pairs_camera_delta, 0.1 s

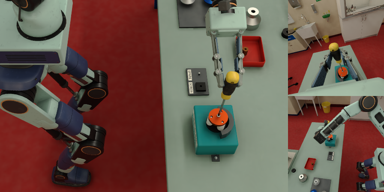R 219 -45 1033, 4 99 -16, -100 3 -4, 33. Base. Camera 1891, 1 -54 -84

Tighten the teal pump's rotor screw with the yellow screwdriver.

position x=+1 y=+2 z=+3 rotation rx=+9.8 ry=+0.0 rz=+0.1 grip=-10 | base forward=+0 left=+0 turn_left=+0.0
